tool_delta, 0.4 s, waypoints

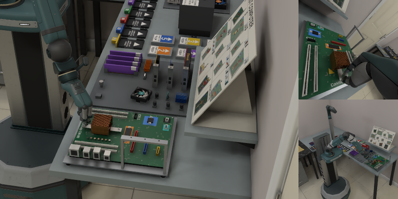R -189 982 1188, 0 100 0, 55 0 -83, 2, tips 14 35 124, 17 60 126, 7 44 70. Base. Camera 1040, 1 60 80, 100 -2 0

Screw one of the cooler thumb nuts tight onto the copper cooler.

R500500500500500500508t501494500i499505500m500500499 B499500499
